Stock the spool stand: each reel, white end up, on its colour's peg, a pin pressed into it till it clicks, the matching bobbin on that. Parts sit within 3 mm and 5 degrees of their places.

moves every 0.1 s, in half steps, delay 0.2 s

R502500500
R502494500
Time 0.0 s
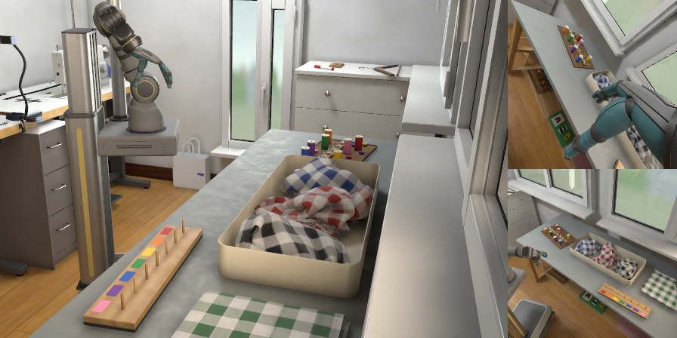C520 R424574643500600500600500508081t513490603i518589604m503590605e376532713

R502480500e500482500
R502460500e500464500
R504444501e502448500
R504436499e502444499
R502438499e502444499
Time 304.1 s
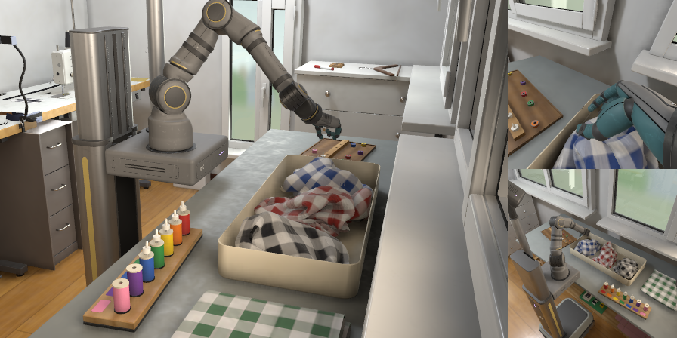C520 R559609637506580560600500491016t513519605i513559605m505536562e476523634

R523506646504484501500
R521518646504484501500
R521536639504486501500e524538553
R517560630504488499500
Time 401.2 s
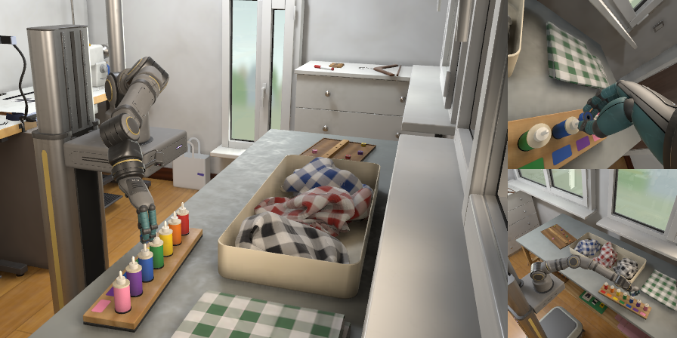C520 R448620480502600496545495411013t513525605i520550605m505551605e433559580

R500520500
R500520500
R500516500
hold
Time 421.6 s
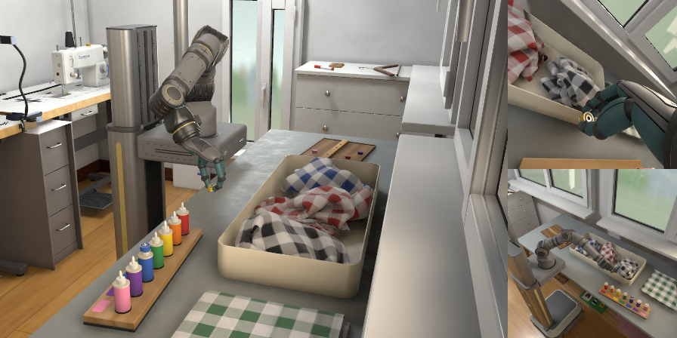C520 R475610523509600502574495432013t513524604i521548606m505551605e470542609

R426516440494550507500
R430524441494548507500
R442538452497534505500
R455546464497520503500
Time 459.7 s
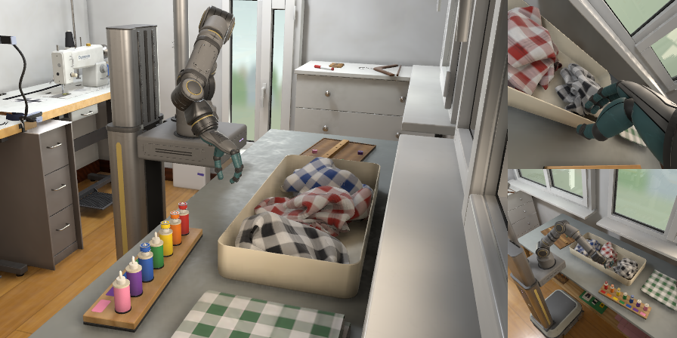C520 R491610542504600497582495443029t512519605i520560606m506560605e476527625

R621500584502460499500
R618500587502460499500
R618500589502462499500
R614500595500462500500
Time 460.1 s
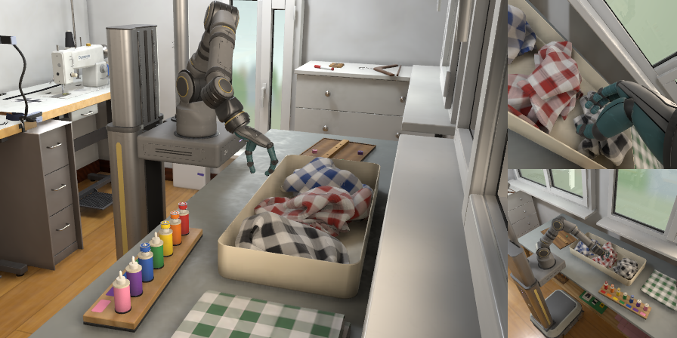C520 R511610556505600498593495464029t512519605i520560606m506560605e478524631

R612500596500464500500
R607500599500464500500
R604502602500464500500
R601500606500466500500e523496532
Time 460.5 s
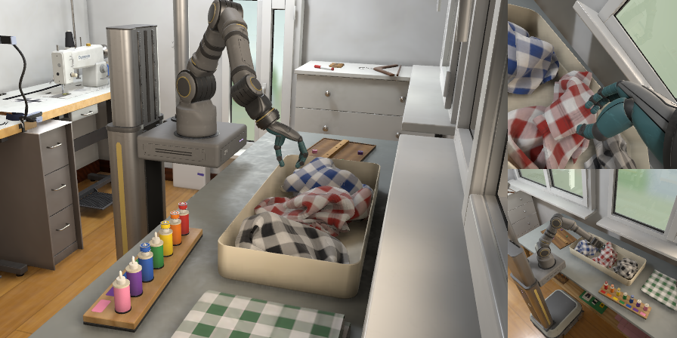C520 R529610572505600499599495484029t512519605i520560606m506560605e481522636

R598500611500468500500e522498534
R595500614502468500500
R590502617502468500500
R586502618500470500500
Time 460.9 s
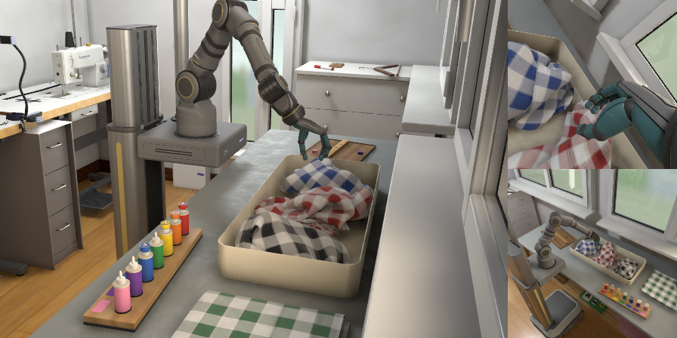C520 R546610589505600500600495503029t512519605i520560606m506560605e484522642

R583502622500470498500
R578500625500472498500
R574500626500472498500
R571502627500472500500
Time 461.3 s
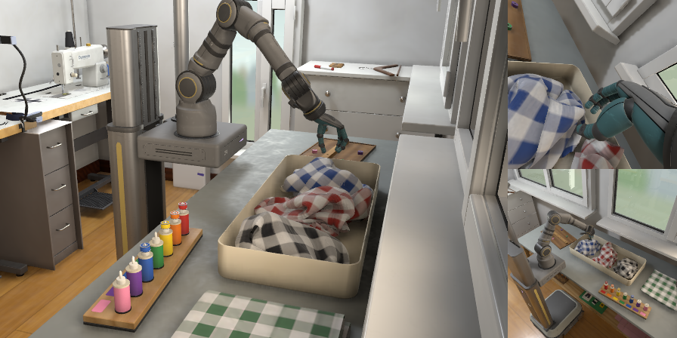C520 R560610609505600501598495520029t512519605i520560606m506560605e487522647

R566502630500472500500
R564502633500472500500
R557502634500474500500
R555502635502474499500e528512538
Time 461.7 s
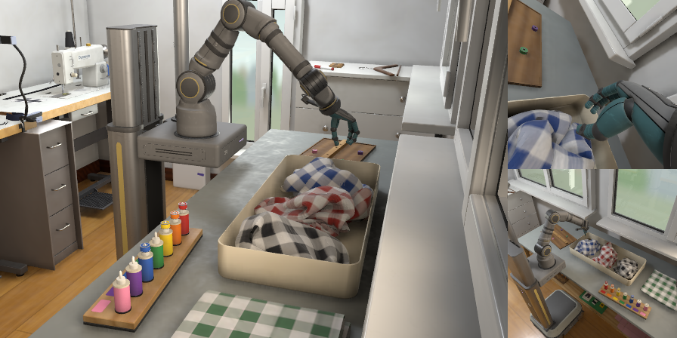C520 R571611630505600501593495536029t512519605i520560606m506560605e490523651

R552502637502474500500
R552502637500476500500
R550500636500476500500
R550502638500478498500
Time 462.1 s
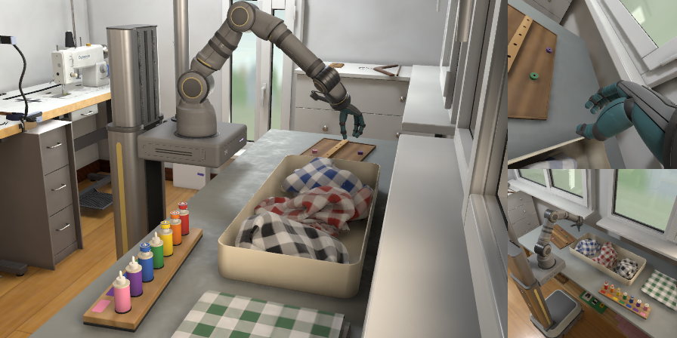C520 R581611653504600503587495549029t512519605i520560606m506560605e495525658

R550502638502478499500
R550504638500478498500
R549508636500478500500
R549518636500478500500
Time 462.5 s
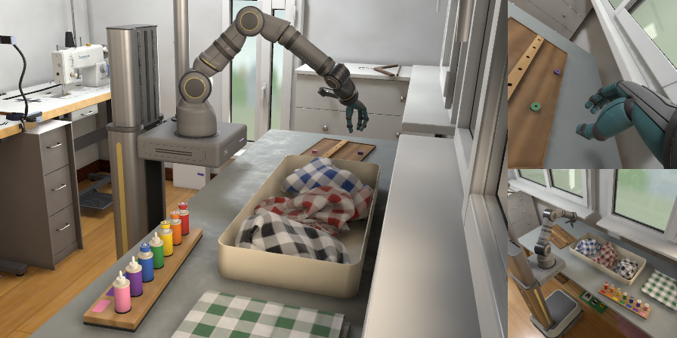C520 R589612675504600503580495560029t512519605i520560606m506560605e500529664

R548530631500480500500
R545550625500480498500
R542570614500482498500
R534594595502482499500e548602539
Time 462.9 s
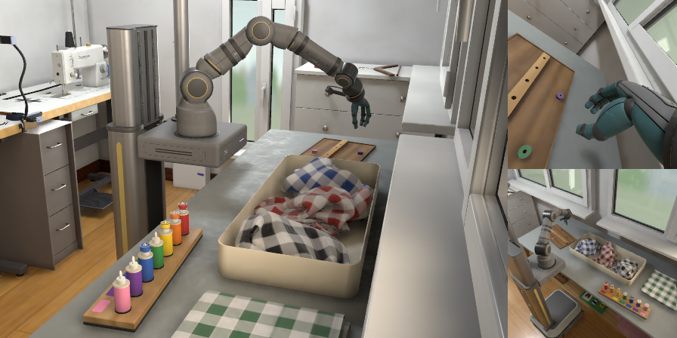C520 R597615698503600503572496569029t512519605i520560606m506560605e508539672

R525610572502484499500
R516608545
R509590523
R504558507
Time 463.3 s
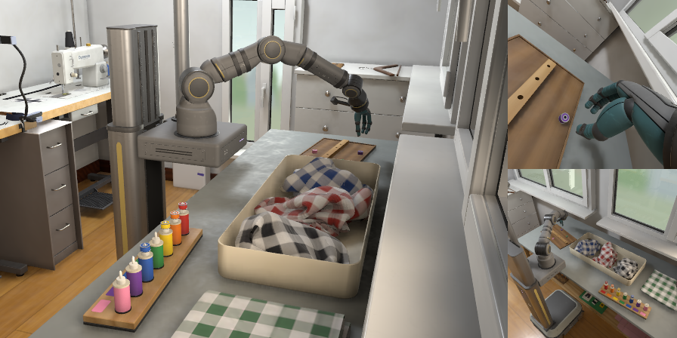C520 R602630713503600504565495576029t512519605i520560606m506560605e516556678

hold
hold
R499500498
hold
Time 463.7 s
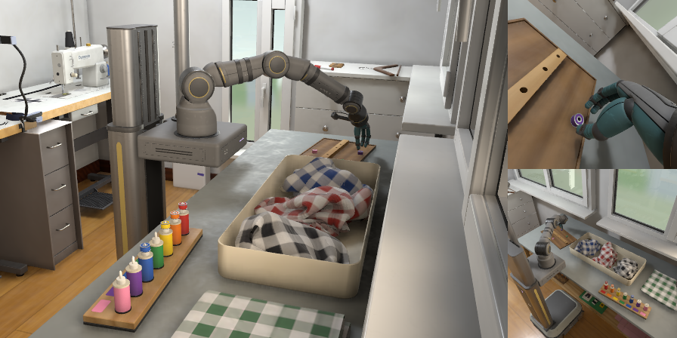C520 R603640715503600504564495577029t512519605i520560606m506560605e517562678

hold
R500510500
R500520500500498500500
R500528502
R500526500
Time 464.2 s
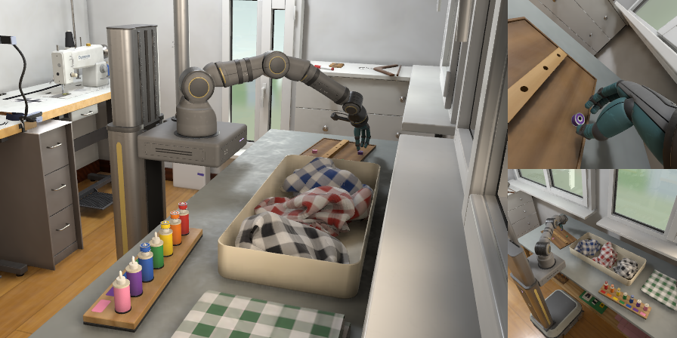C520 R603641715503600504564495577029t512519605i520560606m506560605e517563678

hold
R500508498
hold
hold
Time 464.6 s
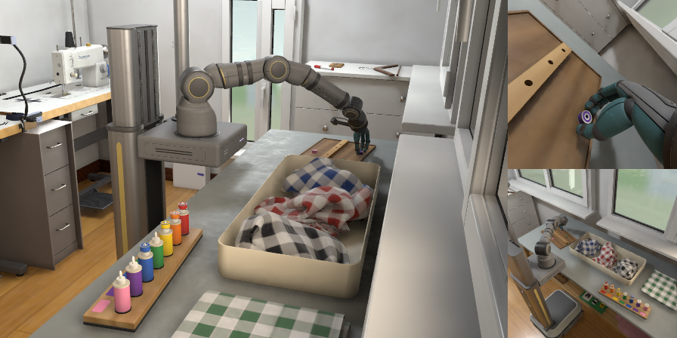C520 R603645716503600504563495577029t512519605i520560606m506560605e518565678

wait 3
R499500496t501499499
R497500495
hold
Rt500499500
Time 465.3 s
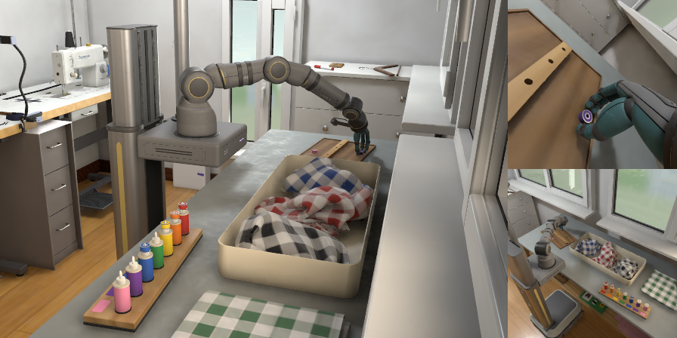C520 R603645715503600504563495577029t513519604i520560606m506560605e518566678

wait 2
Rt500503501i500494500m500495500
hold
Rt500504501i500494500m500495500
R500500500t500505500i500493500m500495500
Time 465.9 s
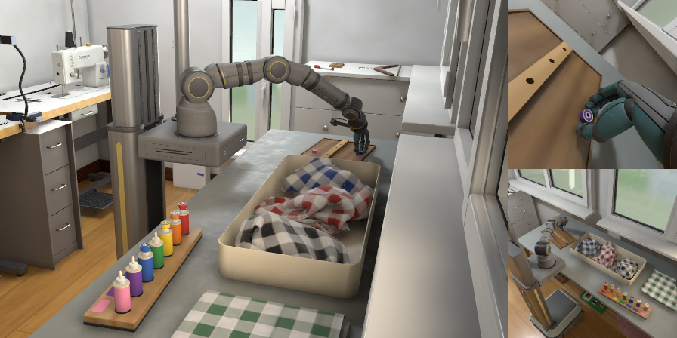C520 R603645715503600504563495577026t513519604i520557606m506558605e518565677

Rt499506500i500494500m500495500
Rt500506500i500493500m500495500
Rt500502499i500498499m500494499
Rm500497500
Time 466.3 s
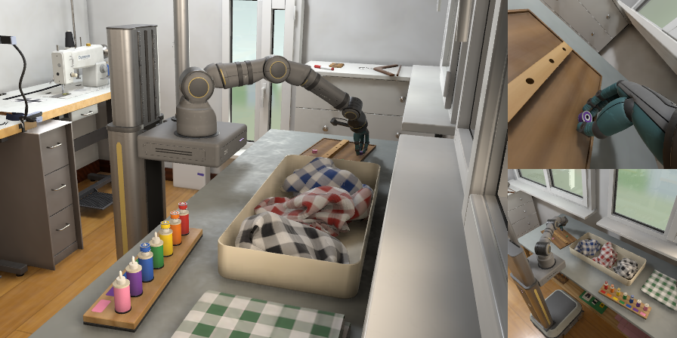C520 R603645715503600504563495577016t513523605i520551606m506552605e518565677

Rt500508498i499495498m500498499
Rt501513497i499493498m500498498
R500498498m500497498
R500494498
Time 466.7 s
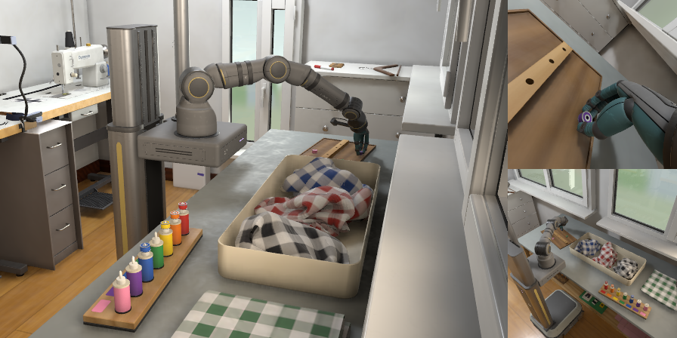C520 R603645715503600504563495577015t513523605i521549605m506550606e518565677

R500488498
R500478498t501510498i498495499
R499468498t502508498i498496499
R499460498
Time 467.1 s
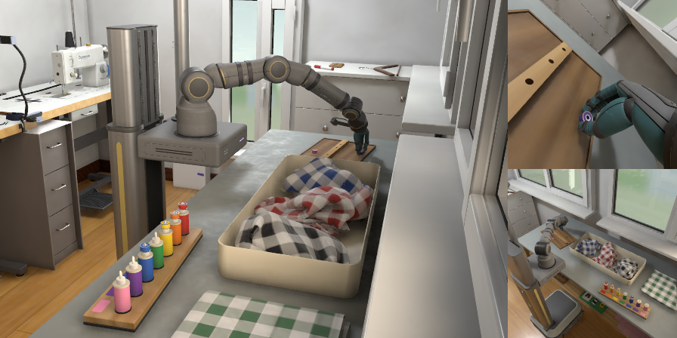C520 R603644715503600504563495577013t512524605i521549606m506551605e518564677

R499462498
Rm499497499
hold
hold
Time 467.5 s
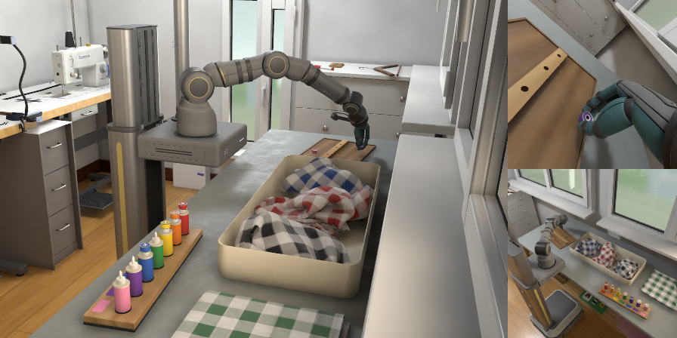C520 R603638715503600504563495577014t513524605i520549606m506551605e517560677

hold
hold
B500493500
B500480500
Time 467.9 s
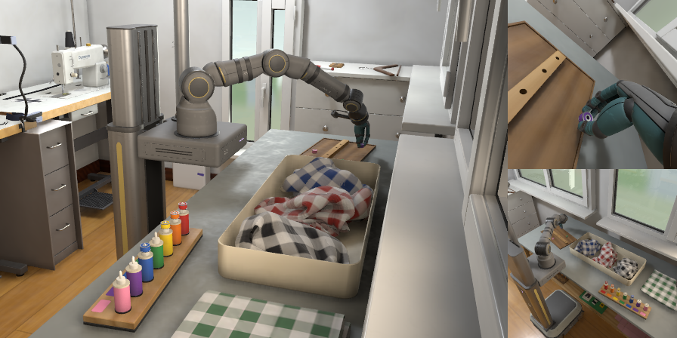C520 R603638715503600504563495577014t513524605i520549606m505551605e517560677

R499496496 B500464500
B500451500
B500441500
B500436500
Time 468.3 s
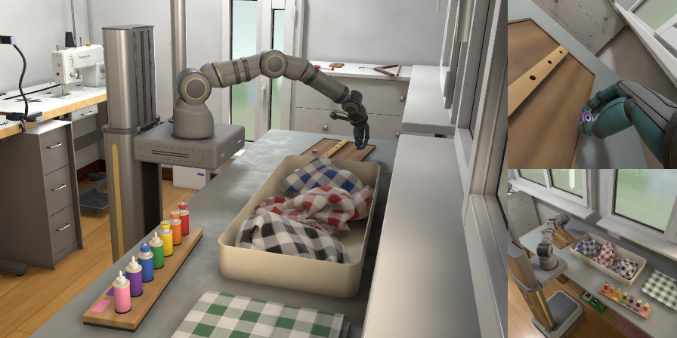C520 R599638704503600504563495577014t513524605i520549606m505551605e513560666

B500435500
B500438500
B500445500
B500455500
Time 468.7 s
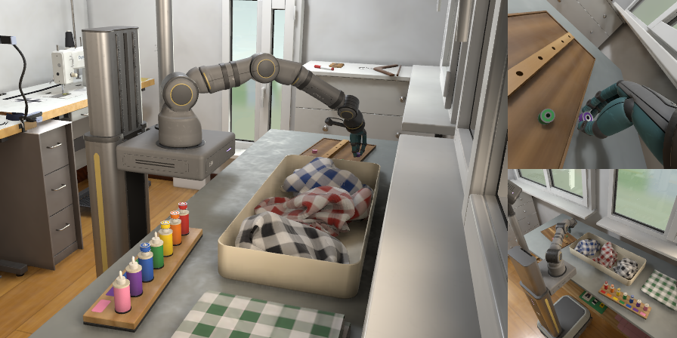C520 R592637679503600504563495577014t513524605i520549606m505551605e506560641

B500468500
R500500502 B500483500
hold
Rt500508498
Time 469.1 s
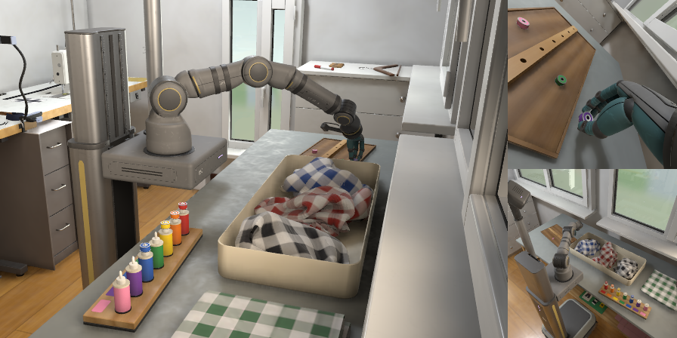C520 R587637665503600504563494577014t513524605i520549606m505551605e501560628

hold
hold
R498466493500502500500
R497434489500506500500
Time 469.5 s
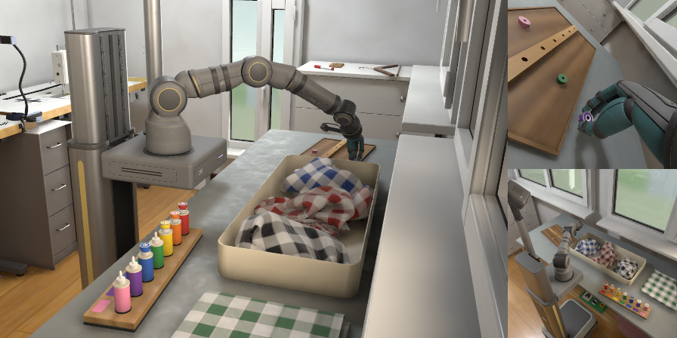C520 R587638666503600504563495577013t512524605i520549606m505551605e501560628

R492400475500510500500
R484388457500514500500
R476392432500516500500
R467406411500516500500
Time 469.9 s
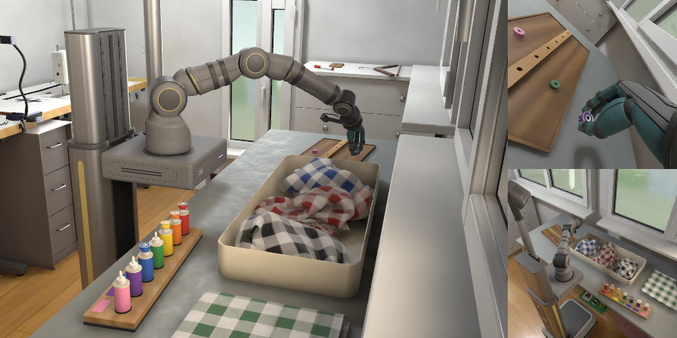C520 R586625663504600504567495574013t512524605i520549606m505551605e498550627

R461428393500518500500t501509498i499495498m500496498
R457450382500518502500i499494498m500495498
R455470375500520502500t502510498e455440458
R453484373500520502500e459450459
